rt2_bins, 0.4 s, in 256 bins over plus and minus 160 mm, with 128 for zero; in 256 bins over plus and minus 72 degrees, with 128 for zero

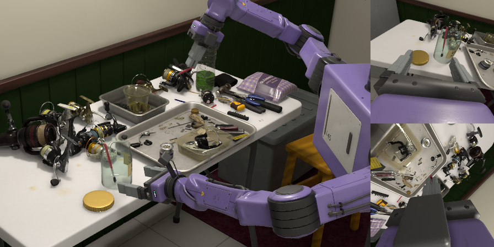R 427 -469 273, 42 9 -90, 88 18 43, 4. L 627 -108 94, 68 -70 -24, -72 -70 0, 94. Camera 749 1263 998, -16 -87 -47, -99 15 4

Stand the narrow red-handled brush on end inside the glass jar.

0 185 180 124 155 136 121 255 128 128 128 128 128 128 0
